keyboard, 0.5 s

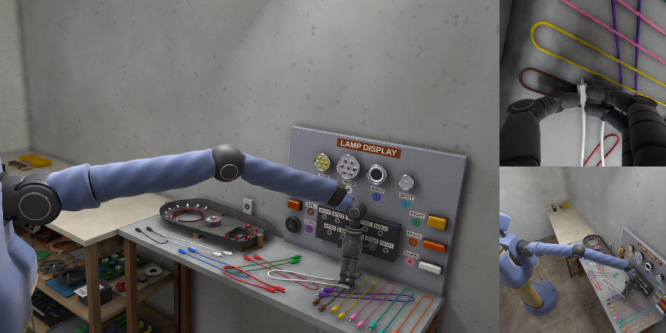R 387 824 1431, -4 99 -10, -28 -10 -95, 7, tips 0 -16 158, 15 13 160, -15 13 159. Base. Camera 832, 1 28 96, 100 -4 0

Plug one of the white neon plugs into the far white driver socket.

> a1 r3 x3
